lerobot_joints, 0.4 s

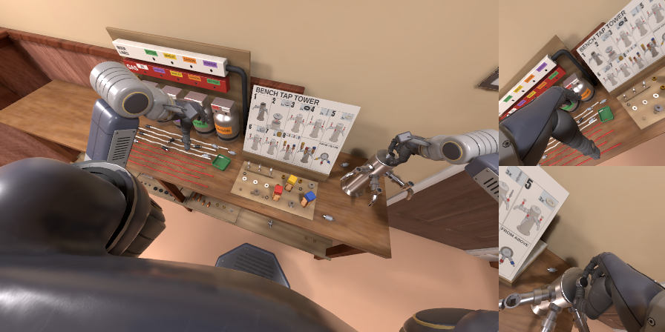R joints 62 85 -95 85 67 -49 30, 586 -332 1024, 3 1 -100, 100 0 3, 9, tips 18 30 105, 18 63 108, 6 45 63, -10 43 56, -22 42 51. L joints 74 58 -50 129 60 -108 26, 380 296 1131, 0 0 -100, -100 0 0, 96, tips 15 12 123, 21 -106 124, 4 -106 125, -13 -107 122, -28 -104 102. Torso joints 661. Base. Camera 93 25 1508, 50 18 -84, 33 -94 0
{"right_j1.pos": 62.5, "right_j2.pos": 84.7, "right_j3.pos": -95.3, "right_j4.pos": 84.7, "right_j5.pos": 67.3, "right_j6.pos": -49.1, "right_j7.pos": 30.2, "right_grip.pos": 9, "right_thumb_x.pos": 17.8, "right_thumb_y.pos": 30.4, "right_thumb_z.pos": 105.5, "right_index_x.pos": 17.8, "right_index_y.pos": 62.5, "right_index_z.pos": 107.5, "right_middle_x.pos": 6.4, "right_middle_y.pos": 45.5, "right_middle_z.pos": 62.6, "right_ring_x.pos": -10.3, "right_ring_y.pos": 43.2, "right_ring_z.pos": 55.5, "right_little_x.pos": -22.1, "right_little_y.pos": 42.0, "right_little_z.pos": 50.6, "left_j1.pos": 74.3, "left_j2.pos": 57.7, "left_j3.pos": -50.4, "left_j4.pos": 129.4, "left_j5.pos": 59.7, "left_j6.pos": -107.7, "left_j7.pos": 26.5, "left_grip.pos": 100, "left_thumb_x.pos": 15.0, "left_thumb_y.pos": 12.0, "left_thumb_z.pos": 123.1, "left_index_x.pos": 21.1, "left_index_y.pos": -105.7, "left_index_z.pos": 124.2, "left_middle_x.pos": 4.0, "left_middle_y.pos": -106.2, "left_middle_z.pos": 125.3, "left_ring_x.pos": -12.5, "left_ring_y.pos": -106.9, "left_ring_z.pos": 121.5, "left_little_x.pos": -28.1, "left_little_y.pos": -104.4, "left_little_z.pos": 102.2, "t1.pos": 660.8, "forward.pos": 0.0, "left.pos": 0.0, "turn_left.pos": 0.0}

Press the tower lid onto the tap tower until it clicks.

{"right_j1.pos": 62.2, "right_j2.pos": 83.9, "right_j3.pos": -96.0, "right_j4.pos": 84.1, "right_j5.pos": 67.1, "right_j6.pos": -48.9, "right_j7.pos": 30.0, "right_grip.pos": 8, "right_thumb_x.pos": 17.7, "right_thumb_y.pos": 29.5, "right_thumb_z.pos": 105.7, "right_index_x.pos": 17.8, "right_index_y.pos": 62.7, "right_index_z.pos": 107.4, "right_middle_x.pos": 6.4, "right_middle_y.pos": 44.7, "right_middle_z.pos": 63.3, "right_ring_x.pos": -10.6, "right_ring_y.pos": 43.5, "right_ring_z.pos": 55.4, "right_little_x.pos": -21.6, "right_little_y.pos": 42.0, "right_little_z.pos": 50.5, "left_j1.pos": 74.0, "left_j2.pos": 58.0, "left_j3.pos": -50.2, "left_j4.pos": 129.3, "left_j5.pos": 59.9, "left_j6.pos": -107.8, "left_j7.pos": 26.7, "left_grip.pos": 100, "left_thumb_x.pos": 15.0, "left_thumb_y.pos": 12.0, "left_thumb_z.pos": 123.1, "left_index_x.pos": 21.1, "left_index_y.pos": -105.7, "left_index_z.pos": 124.2, "left_middle_x.pos": 4.0, "left_middle_y.pos": -106.2, "left_middle_z.pos": 125.3, "left_ring_x.pos": -12.5, "left_ring_y.pos": -106.9, "left_ring_z.pos": 121.5, "left_little_x.pos": -28.1, "left_little_y.pos": -104.4, "left_little_z.pos": 102.2, "t1.pos": 659.9, "forward.pos": 0.1, "left.pos": 0.2, "turn_left.pos": 0.0}
